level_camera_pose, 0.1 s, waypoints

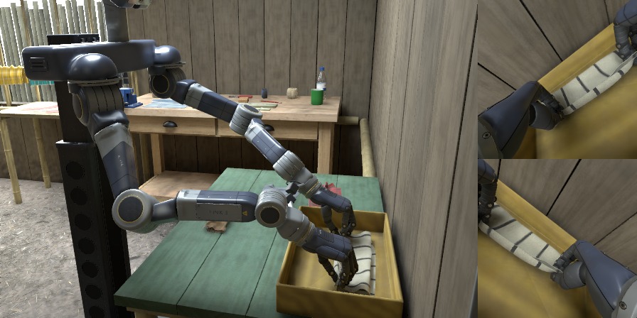R 219 547 813, 23 97 3, 96 -22 -17, 0, tips 14 37 124, 19 53 126, 3 52 124, -13 48 122, -27 49 109. L 266 546 1000, 18 97 -14, -92 22 34, 0, tips 15 -40 124, 20 -53 126, 4 -51 123, -12 -47 122, -27 -50 110. Base. Camera 580, -1 30 95, 100 2 0
R555637453523597503596478483000t500500500i500500500m500500500r500500500l500500500 L566636500518597486408522534000t500500500i500500500m500500500r500500500l500500500 B500500500

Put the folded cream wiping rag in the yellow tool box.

Rt504524490i501486494m501496498r500499499l499501500 L566637500519597486408522534001t503479491i500517494m500501499l499499500
